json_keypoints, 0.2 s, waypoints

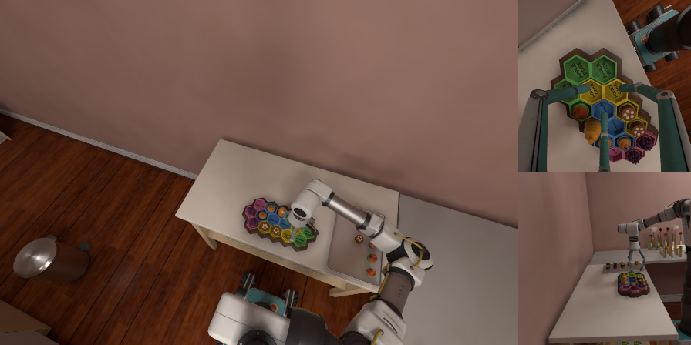R 402 -18 82, 0 0 -100, -50 87 0, 62, tips 0 -38 199, 32 19 200, -33 19 200. Base. Camera 62 20 1088, 48 18 -86, 35 -94 0
{"arm": {"points": [401.9, -18.3, 201.7, 422.6, -54.0, 81.7, 381.6, 17.6, 81.7], "thumb": [0.0, -37.9, 199.4], "index": [32.5, 18.8, 199.6], "middle": [-32.5, 18.5, 199.5]}, "base": [0.0, 0.0, 0.000]}

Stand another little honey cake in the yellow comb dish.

{"arm": {"points": [420.2, -85.5, 199.1, 440.8, -121.7, 79.2, 399.6, -49.8, 79.1], "thumb": [0.0, -38.1, 199.5], "index": [33.0, 18.9, 199.6], "middle": [-32.8, 18.5, 199.5]}, "base": [-0.1, 0.1, 0.000]}
